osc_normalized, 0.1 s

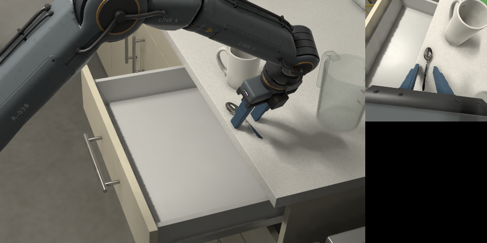R 719 184 926, -8 41 -91, 98 20 0, 45. Camera 169 -766 1794, 30 72 -63, 94 -34 5

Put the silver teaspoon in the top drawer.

[0.000, 0.000, 0.000, 0.000, 0.000, 0.000, 0.92]
